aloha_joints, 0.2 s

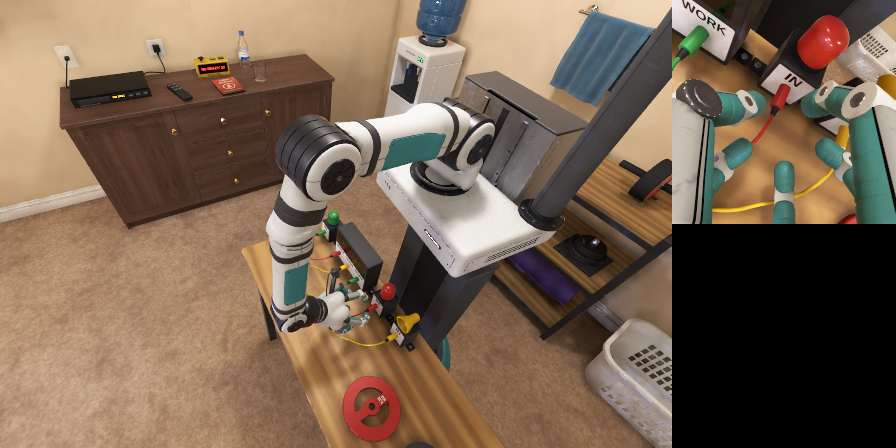R joints -11 72 103 6 57 -71, 272 67 99, -79 -7 -61, 11 96 -25, 54, tips 0 -36 147, 33 -11 146, 20 28 146, -20 28 146, -33 -11 146. Torso joints 845. Base. Camera 555 425 931, -32 -60 -73, -91 41 6
[-0.200, 1.260, 1.804, 0.110, 0.994, -1.245, 0.34, 0.000, -0.036, 0.147, 0.033, -0.011, 0.146, 0.020, 0.028, 0.146, -0.020, 0.028, 0.146, -0.033, -0.011, 0.146, 0.845, 0.000, 0.000, 0.000]

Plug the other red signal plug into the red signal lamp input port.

[-0.194, 1.156, 1.829, 0.099, 1.030, -1.235, 0.47, 0.000, -0.047, 0.147, 0.044, -0.014, 0.146, 0.027, 0.038, 0.146, -0.027, 0.037, 0.146, -0.044, -0.014, 0.146, 0.845, 0.000, 0.000, 0.000]
